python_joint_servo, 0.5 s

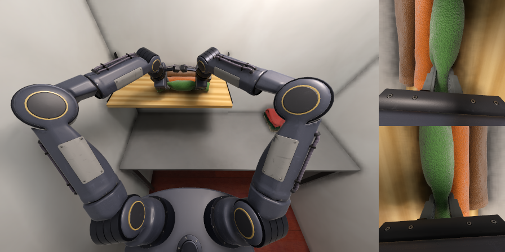R joints -11 38 22 70 -46 54 -50, 641 -41 1196, 55 14 -83, 84 -1 55, 24. L joints 6 35 37 74 -50 55 -56, 642 118 1196, 55 -14 -82, -83 1 -55, 21. Torso joints 591. Base. Head 0 52. Camera 48 0 1598, 61 0 -79, 0 -100 0
right.servo_j([-0.194, 0.665, 0.390, 1.230, -0.803, 0.946, -0.879])
right.gripper.move(0.024)
left.servo_j([0.112, 0.614, 0.647, 1.297, -0.878, 0.959, -0.985])
left.gripper.move(0.021)
torso.move(0.591)
base.move(0.000, 0.000, 0.000)
head.move(0.000, 0.908)

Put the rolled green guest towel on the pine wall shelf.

right.servo_j([-0.188, 0.643, 0.385, 1.304, -0.800, 0.922, -0.849])
right.gripper.move(0.018)
left.servo_j([0.152, 0.595, 0.676, 1.376, -0.895, 0.940, -0.946])
left.gripper.move(0.019)
head.move(0.002, 0.906)
